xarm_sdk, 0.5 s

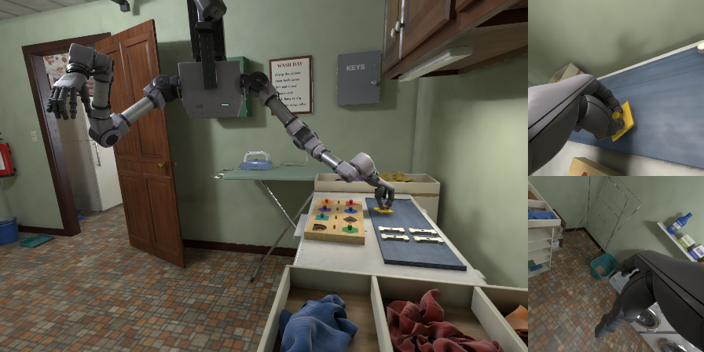R 486 -386 488, 0 0 -100, 100 0 0, 96, tips 15 -12 123, 26 105 124, 5 106 125, -16 106 122, -40 102 103. L 372 714 51, 0 0 -100, 17 -99 0, 7, tips 15 -36 123, 21 -58 125, 5 -58 124, -11 -40 59, -27 -37 54. Base. Camera 1419 128 460, -97 7 -22, 8 100 -5
right.set_servo_cartesian([486.4, -386.4, 488.2, 180.0, 0.0, 90.0])
right.set_gripper_position(850)
right.move_thumb(15.0, -12.1, 123.1)
right.move_index(25.9, 105.4, 124.4)
right.move_middle(5.0, 106.3, 125.3)
right.move_ring(-16.1, 106.2, 121.7)
right.move_little(-39.7, 102.0, 103.2)
left.set_servo_cartesian([371.7, 714.1, 51.0, -179.8, 0.2, 9.6])
left.set_gripper_position(62)
left.move_thumb(15.0, -36.1, 123.0)
left.move_index(21.4, -58.3, 125.0)
left.move_middle(5.0, -58.0, 124.3)
left.move_ring(-11.4, -40.0, 59.1)
left.move_little(-27.1, -37.4, 54.3)
base.move(0.0, 0.0, 0.0)

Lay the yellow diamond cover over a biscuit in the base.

right.set_servo_cartesian([486.5, -386.4, 488.3, 180.0, 0.0, 90.1])
right.move_thumb(15.0, -12.0, 123.1)
left.set_servo_cartesian([403.0, 638.9, 93.4, -179.5, 3.6, -21.5])
left.set_gripper_position(0)
left.move_thumb(18.0, -58.2, 114.0)
left.move_index(20.4, -45.3, 120.0)
left.move_middle(5.0, -46.1, 118.4)
left.move_ring(-11.5, -41.5, 56.3)
left.move_little(-27.1, -38.6, 51.6)
base.move(0.0, 0.1, 0.0)
